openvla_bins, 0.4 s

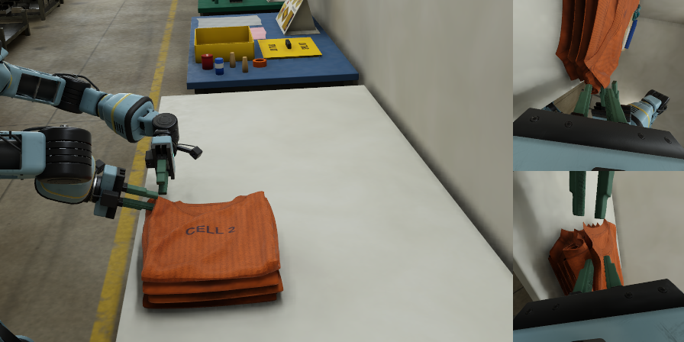R -245 69 1503, 94 22 26, 31 -88 -36, 20. L -232 34 1584, 5 69 -72, -2 -72 -70, 25. Base. Camera 1584, -3 -91 -41

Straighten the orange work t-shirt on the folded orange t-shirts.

128 128 128 128 129 128 36 128 128 128 128 128 128 59 128 128 128
